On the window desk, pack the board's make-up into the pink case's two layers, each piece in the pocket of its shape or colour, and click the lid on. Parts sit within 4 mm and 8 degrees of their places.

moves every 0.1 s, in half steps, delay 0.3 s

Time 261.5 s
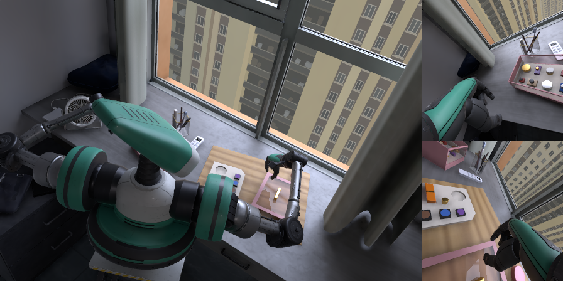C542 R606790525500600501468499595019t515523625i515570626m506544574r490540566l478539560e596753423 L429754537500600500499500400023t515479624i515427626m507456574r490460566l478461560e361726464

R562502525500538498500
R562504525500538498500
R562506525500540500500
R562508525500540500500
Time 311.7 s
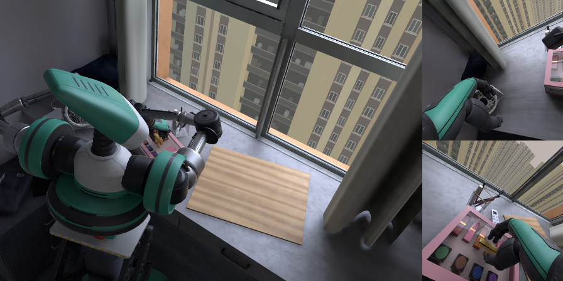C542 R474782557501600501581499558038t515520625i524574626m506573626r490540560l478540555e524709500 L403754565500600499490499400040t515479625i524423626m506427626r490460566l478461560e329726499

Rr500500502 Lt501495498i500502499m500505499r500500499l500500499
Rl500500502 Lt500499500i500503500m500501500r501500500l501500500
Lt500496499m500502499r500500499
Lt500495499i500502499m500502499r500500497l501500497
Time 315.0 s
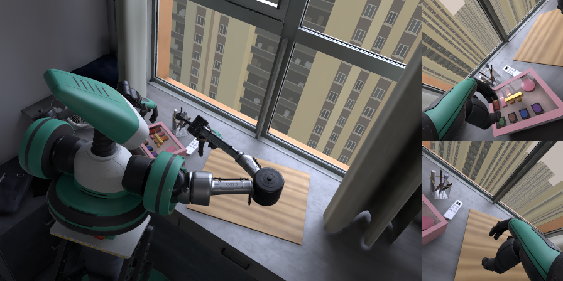C542 R527753515500600500563500578050t515514625i524579626m507579625r490540566l479539560e570708432 L467762558499600500425499434024t515473624i524434625m506433625r490460566l479461560e372745525

L512542497502504498500e499510492
L500526500
hold
hold
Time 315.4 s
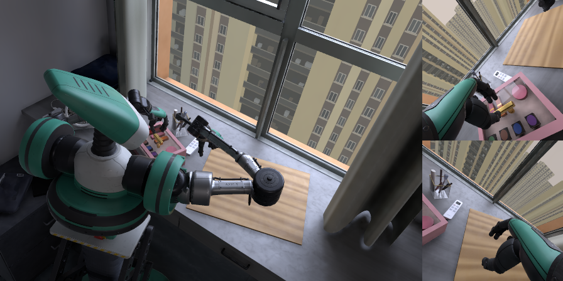C542 R527753515500600500563500578050t515514625i524579626m507579625r490540566l479539560e570708432 L474772557500600500419500441024t515473624i524434625m506433625r490460566l479461560e376749524

hold
hold
hold
L500498498
hold
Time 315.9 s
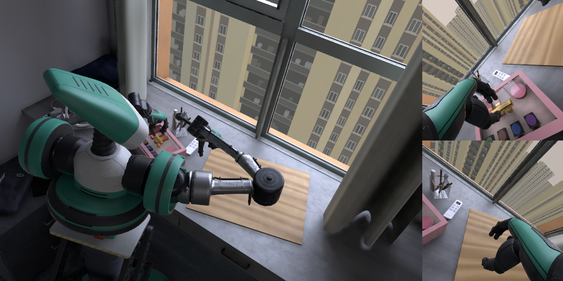C542 R527753515500600500563500578050t515514625i524579626m507579625r490540566l479539560e570708432 L474773557500600500419500441024t515473624i524434625m506433625r490460566l479461560e375749524

hold
L500500500
L500510502498500500500
L498522506
L498532506
L498536506
L498534502
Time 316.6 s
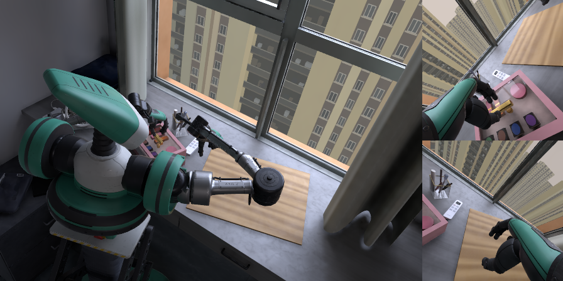C542 R527753515500600500563500578050t515514625i524579626m507579625r490540566l479539560e570708432 L474775557500600500419500441024t515473624i524434625m506433625r490460566l479461560e375750524

L498526500
L500516500
hold
hold
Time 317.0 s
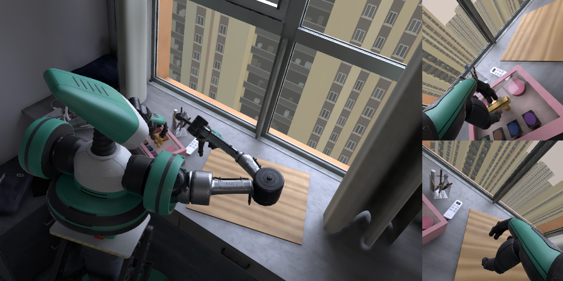C542 R527753515500600500563500578050t515514625i524579626m507579625r490540566l479539560e570708432 L474782558500600499419500441024t515473624i524434625m506433625r490460566l479461560e374752522

hold
Lt500495500i500505500m500505500
hold
Lt500495500i500505500
Lt500496500i500506500m500505500
Lt500496500i500505500m500505500
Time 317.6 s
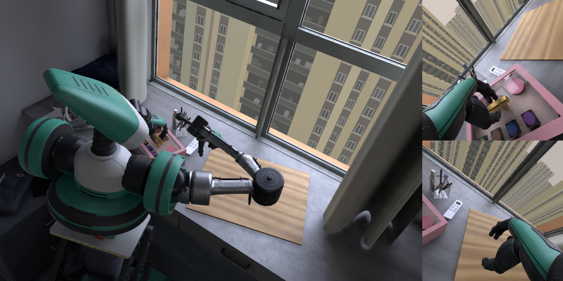C542 R527753515500600500563500578050t515514625i524579626m507579625r490540566l479539560e570708432 L474783558500600500419500441020t515470624i524436626m506436625r490460566l479461560e374752522

Lt500501500i500502500
Lt500494498i499504498
Lt502482493i498510496m500507496r500500498l500500498
Lt503472488i497515494m500512493r500500497
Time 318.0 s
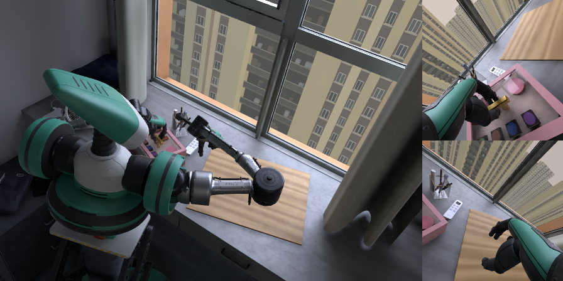C542 R527753515500600500563500578050t515514625i524579626m507579625r490540566l479539560e570708432 L474783558500600500419500441012t515468625i524441626m506441626r490460566l479461560e374752522

Lt503470487i497516494m499513493l501500497
Lr500500497
Lr500500497l501499497
L498498500
Lr500500497l500500498
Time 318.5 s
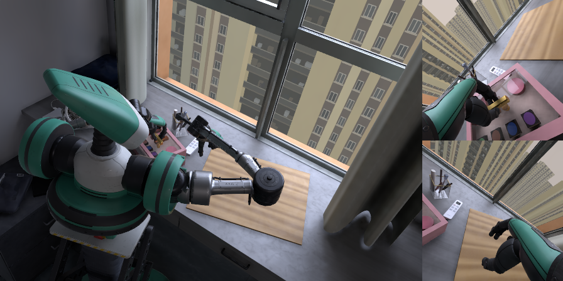C542 R527753515500600500563500578050t515514625i524579626m507579625r490540566l479539560e570708432 L474783558500600500419500441009t515465624i524442625m506442625r490460563l479461557e374752522

Li497516493l500500498
Lr500499497l500500498
hold
Ll500499498
L496498504
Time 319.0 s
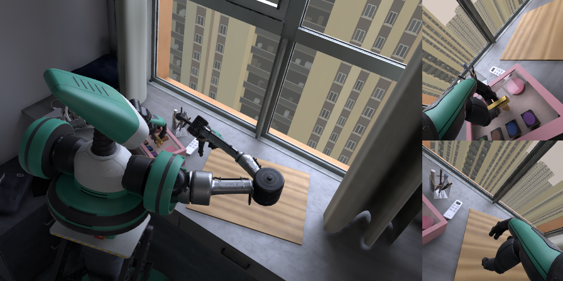C542 R527753515500600500563500578050t515514625i524579626m507579625r490540566l479539560e570708432 L474783558500600500419500441008t515465624i523442625m505441625r491459558l479460553e374752522

L491498509r499499499
L484498519500498502500
L478498528
L469496542500494500500r500499499l500499499
L466496548500494500500
L462496555502494500500
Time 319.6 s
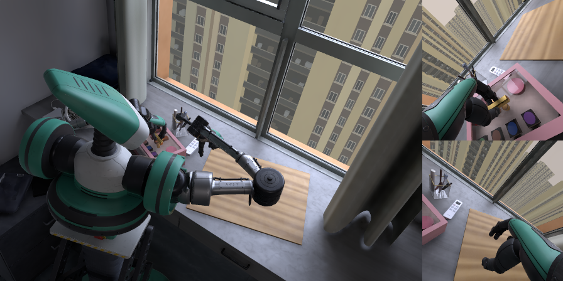C542 R528753514500600500563500578050t515514625i524579626m507579625r490540566l479539560e570708432 L473783559500600499419499441008t516465624i524442625m505441625r490458557l479459551e373752522

L459496557502494500500
L455496559502492500500
L455496561500492500500
L455496561500492500500
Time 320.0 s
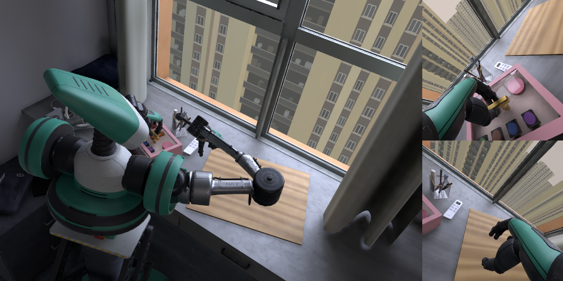C542 R527753515500600500563500578050t515514625i524579626m507579625r490540566l479539560e570708432 L467783568500600499421499439008t516465624i524442625m505442625r490458556l478458551e370750522

L453496563502492500500
L453496561502492500500
L453496561502492500500
L453496561500492500500
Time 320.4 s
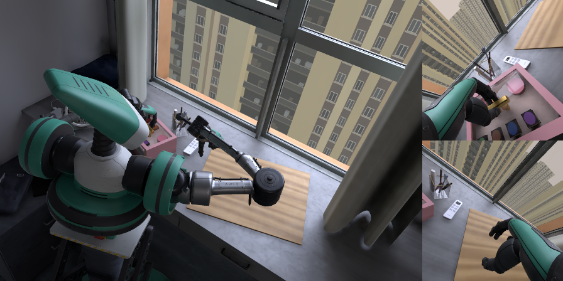C542 R527753515500600500563500578050t515514625i524579626m507579625r490540566l479539560e570708432 L459783578500600499424499435008t515465624i524442625m505442625r490458556l478458551e368749522

L451496560502492500500
L451496558502492500500
L451496558502492500500
L451496558
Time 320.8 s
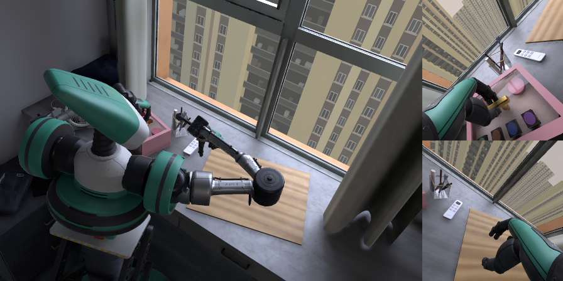C542 R527753515500600500563500578050t515514625i524579626m507579625r490540566l479539560e570708432 L451783589500600499427499432008t515465624i524442625m505442625r490458556l478458551e367747522

L451496558500494500500
L449496558502492500500
L447496558502490500500e501482510
L448496556
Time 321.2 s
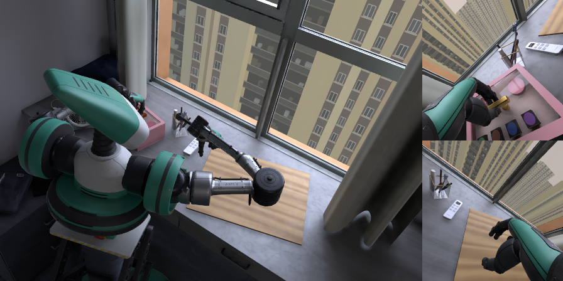C542 R527753515500600500563500578050t515514625i524579626m507579625r490540566l479539560e570708432 L442783599500600499430499429008t515465624i524442625m505442625r490458556l478458551e367745523

L448496556
L450496554502496500500
L452496550
L457496543
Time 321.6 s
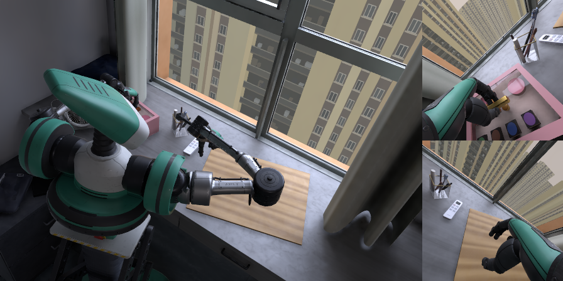C542 R527753515500600500563500578050t515514625i524579626m507579625r490540566l479539560e570708432 L433783610500600499433499426008t515465624i524442625m505441625r490458556l478458551e368742525

L463496535t502472487r500499500
L470496530
L474496524
L481496519
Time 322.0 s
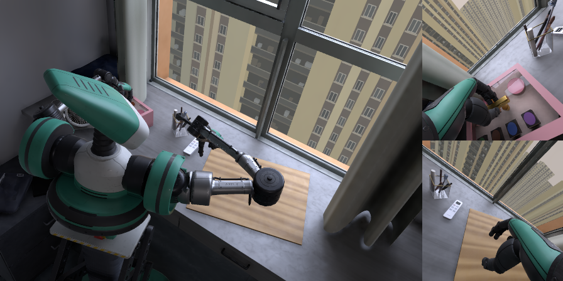C542 R527753515500600500563500578050t515514625i524579626m507579625r490540566l479539560e570708432 L425783618500600499434499425008t515465624i524442625m505442625r490458556l478458551e371740527

L487496511
hold
hold
L498498502500500500500t500485495i499508497m500507497
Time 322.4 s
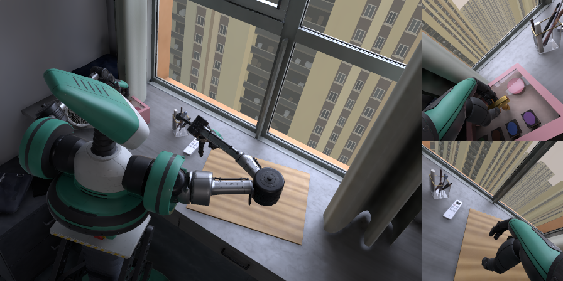C542 R527753515500600500563500578050t515514625i524579626m507579625r490540566l479539560e570708432 L421783622500600499434499425008t515465624i523442625m505442625r490457556l478458550e373739528

L500500500t500501500i500501500m500501500
Li500499500m500499500
Lt500501500i500498500m500498500
Lt500501500i500498500m500498500
L500496498t500502500i500497500m500497500
L500482498t500507500i500493500m500493500r500502503l500501503
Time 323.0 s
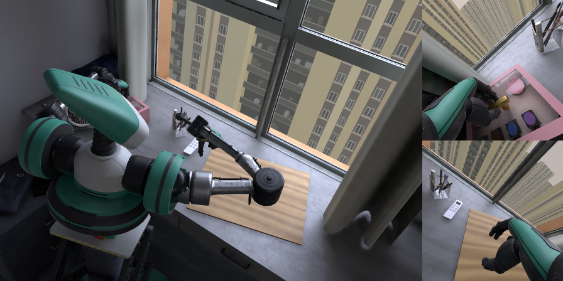C542 R527753515500600500563500578050t515514625i524579626m507579625r490540566l479539560e570708432 L421783622500600499434500425013t515467624i524440626m505440625r490457556l478458550e373739528

L500462498t500506500m500495500r500503504
L503436490498498500500r500502507l501502506
L506420478498494500500m501499500l500501503
L514414455500490500500r500501503
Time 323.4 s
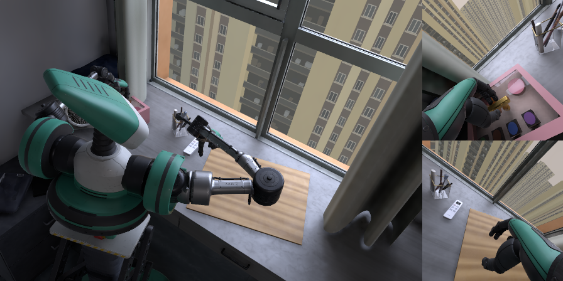C542 R527753515500600500563500578050t515514625i524579626m507579625r490540566l479539560e570708432 L421780622500600499434500425024t515472624i524434626m506434625r490459558l478459553e372738528

L519420435500486500500r500500502l500500502e447488486
L524430418500484500500r500500502
L527440410498482500500r500500502
L532450404498480500500r500500502l500500502
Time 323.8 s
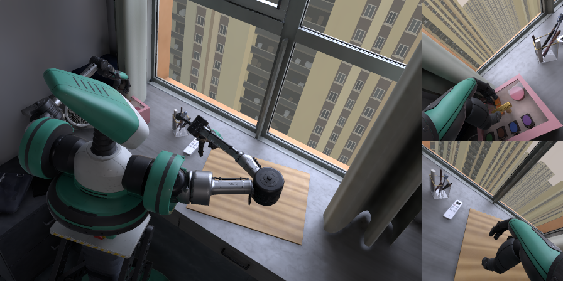C542 R527753515500600500563500578050t515514625i524579626m507579625r490540566l479539560e570708432 L424763614500600499439500421027t515474624i524432626m506433625r490460563l478460556e365735527

L532458402498478500500
L529468406498480500500
L527478414498482502500l501501501
L521492433498486502500
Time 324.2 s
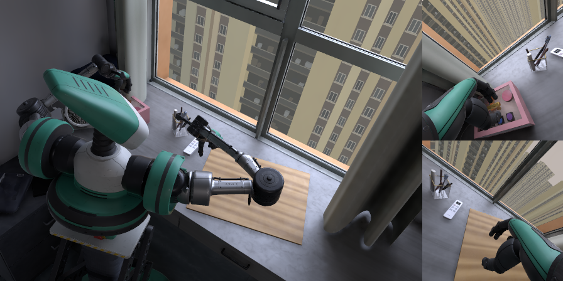C542 R527753515500600500563500578050t515514625i524579626m507579625r490540566l479539560e570708432 L430753596501600500450500413027t515474624i524432626m506433625r490460566l478460559e357734523

L516504455498490500500
L508508477
hold
hold
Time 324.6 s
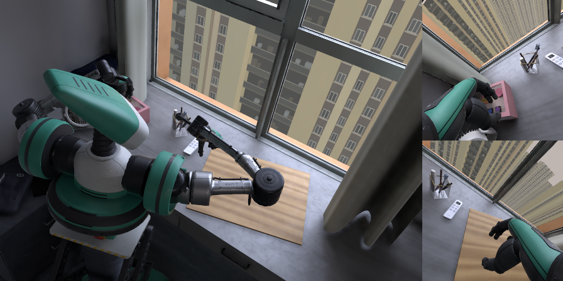C542 R527753515500600500563500578050t515514625i524579626m507579625r490540566l479539560e570708432 L434750582500600500460500408027t515474624i524432626m506433625r490460566l479461560e355735522

hold
L500498500
hold
hold
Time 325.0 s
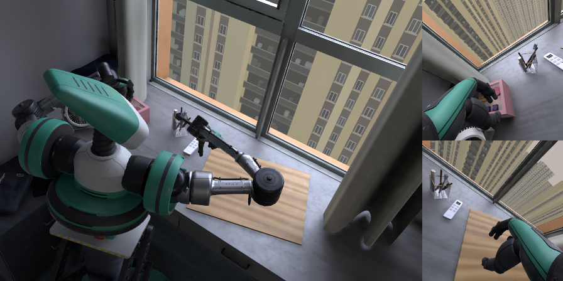C542 R527753515500600500563500578050t515514625i524579626m507579625r490540566l479539560e570708432 L434751581501600499460500408027t515474624i524432626m506433625r490460566l479461560e355735522

hold
hold
hold
hold
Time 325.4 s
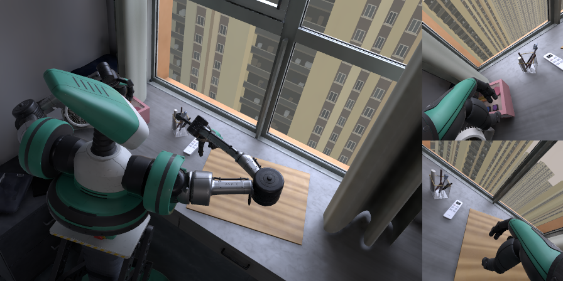C542 R527753515500600500563500578050t515514625i524579626m507579625r490540566l479539560e570708432 L434751581501600499460500408027t515474624i524432626m506433625r490460566l479461560e355735522

hold
hold
hold
hold
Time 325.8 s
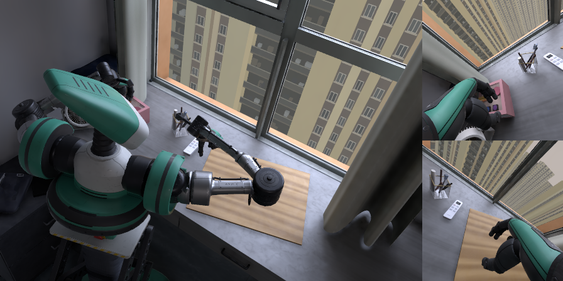C542 R527753515500600500563500578050t515514625i524579626m507579625r490540566l479539560e570708432 L434751581501600499460500408027t515474624i524432626m506433625r490460566l479461560e355735522

done
